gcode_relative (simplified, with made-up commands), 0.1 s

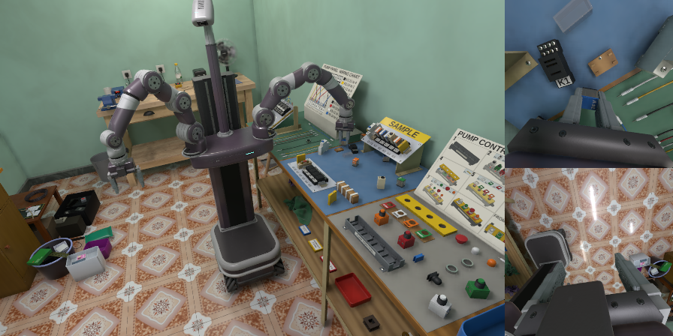R 240 -496 141, 0 0 -100, 0 -100 0, 94. L 127 632 31, 0 0 -100, -71 -71 0, 27. Base. Camera 1386 -256 776, -83 22 -51, 31 94 -10

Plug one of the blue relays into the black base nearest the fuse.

T1 G91 G1 X0.2 Y0.3 Z0.1
T2 G91 G1 X0.7 Y-3.7 Z9.9 A-0.1 B0.0 C0.5 S0.0
